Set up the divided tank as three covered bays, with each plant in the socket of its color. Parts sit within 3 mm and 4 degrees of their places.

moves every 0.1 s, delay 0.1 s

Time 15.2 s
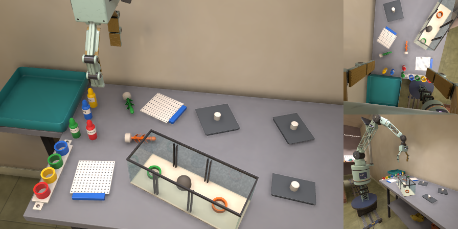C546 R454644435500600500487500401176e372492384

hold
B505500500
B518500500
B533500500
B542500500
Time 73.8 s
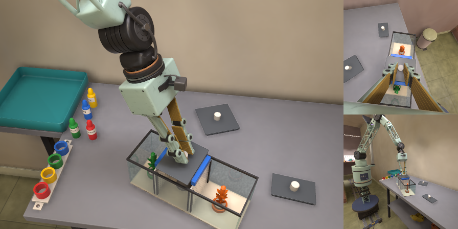C546 R507670379535591480450501413022e408500368

R499511503494500496500
R498509503496500496500
R498506502
R500503502
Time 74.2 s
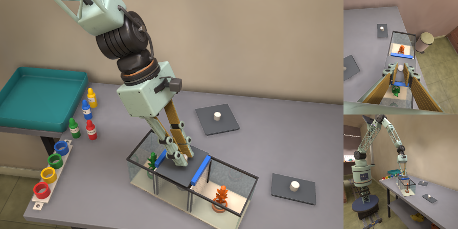C546 R506675380540588474450497413022e410503374

R500502501501500500500
R500503500502500499500
R499503498503500499500
R499502498502500500500
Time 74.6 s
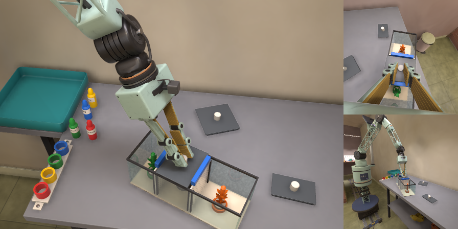C546 R506676380541588476451500413022e411504374

hold
hold
R500502500501500499515
R500502500501500499500
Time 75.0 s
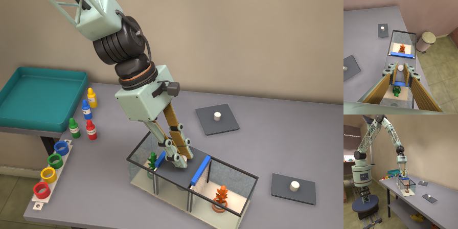C546 R506676380541588477450500413022e411504373

hold
hold
R500499500
hold
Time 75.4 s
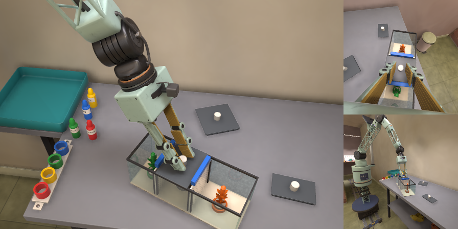C546 R506677379541588477450501413037e411504373

R500498500
R500492500
R501484502
R504472509500499501500
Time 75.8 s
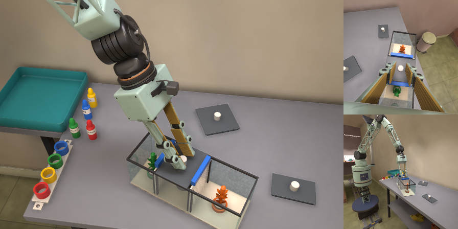C546 R506674380542588477450501413037e410503373

R509466518500499502500
R515473532501498504500
R521487544502497505500
R525498550502496506500
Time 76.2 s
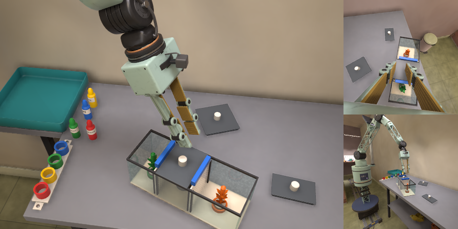C546 R511662390539590480453500412037e405499373

R525503552503495506500
R525508551504495507500
R524512550504496507500
R524516549504496507500
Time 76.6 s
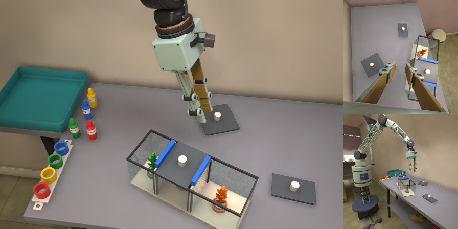C546 R521663412529594484458498409037e413509382

R524520548505495507500
R524524546505495507500
R523528545505495507500
R521534543506495507500
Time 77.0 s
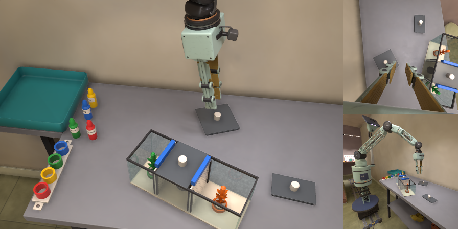C546 R531672432517598490464497407037e425527391

R519538537506495507500
R515543529506495508500
R510546520505496508500
R506538510504497505500
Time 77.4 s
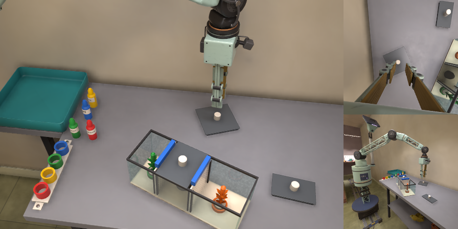C546 R538688447503600497470498404037e438553399

R502525503503499502500
R501512499
R501505499502500499500
hold
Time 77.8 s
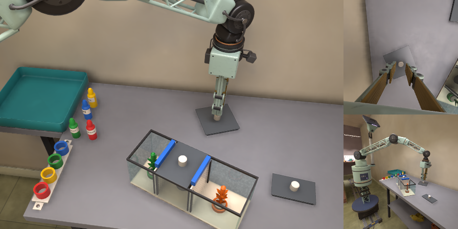C546 R539697449500600499472499404037e444565400

R500500499
hold
hold
R500505500
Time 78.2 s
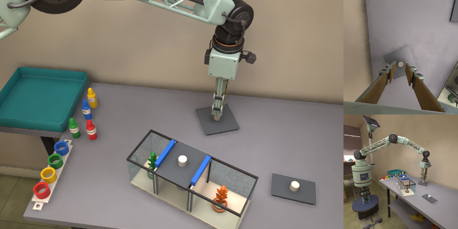C546 R539697449500600500472500404037e443564399

R500510500
R501518500
R500521499
R500519499
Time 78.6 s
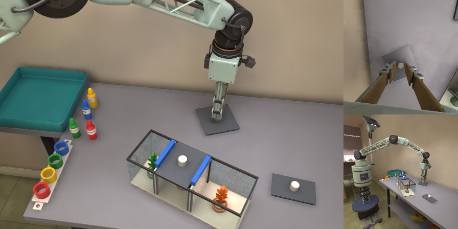C546 R539702449500600500472500404037e444567399

R500512500
R500505500
hold
R500500500
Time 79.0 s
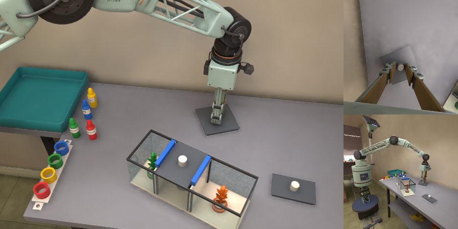C546 R539707449500600500472500404037e445570400

hold
R500500500500500500476
hold
hold
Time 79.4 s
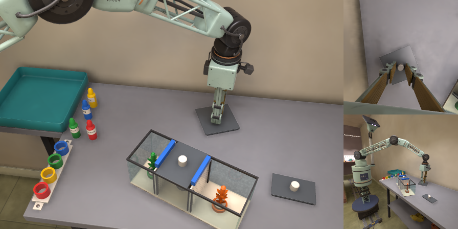C546 R539707449500600500472500404031e445570400

hold
R500499500
R500493500
R500484500500499500500
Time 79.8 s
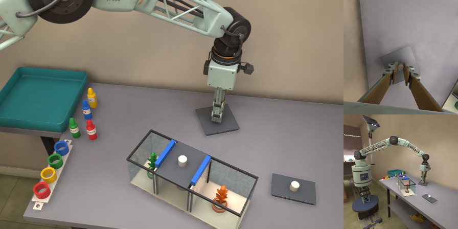C546 R539707449500600500472500404022e445570400

R500469495500495500500
R500458489500492499500
R499453479500490500500
R498457469500488501500
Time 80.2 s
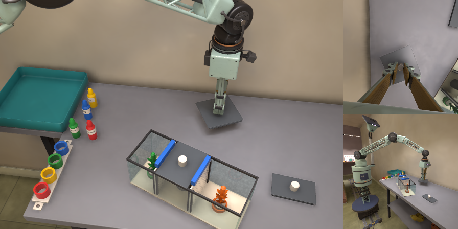C546 R539693445502600501481501402022e443561397

R498463462499488502500
R498466457499489502500
R498470454498489502500
R497473452498488502500
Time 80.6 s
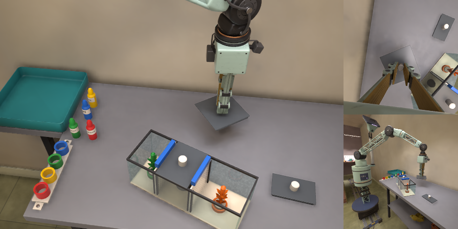C546 R538677429501600501498501400022e439544387

R497477451498488502500
R497479449497488502500
R498482449497488502500
R497484448498488502500
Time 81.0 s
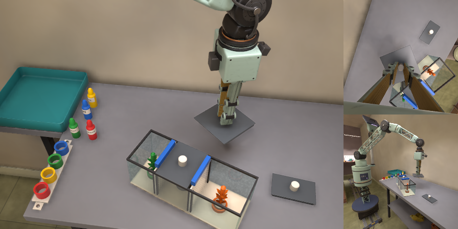C546 R537667407500600499517499401022e436533375

R497486447498488502500
R497488446498488501500
R498492445498489501500
R497497446499490501500
